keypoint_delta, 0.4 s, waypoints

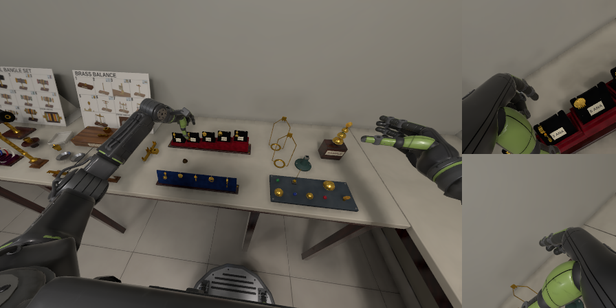R 367 243 311, -62 20 76, 77 0 64, 96, tips 15 -12 123, 21 106 124, 4 106 125, -13 107 122, -28 104 102. L -190 449 578, 17 98 12, -18 15 -97, 52, tips 15 0 124, 15 -91 125, 6 -44 75, -10 -40 66, -21 -39 59. Base. Camera 553, 0 73 68, 100 0 0

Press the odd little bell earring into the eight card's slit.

R499500500t500500500 L497500460475498535489503479t502483483i501518483m500500500r500500500l501501499 B500500500
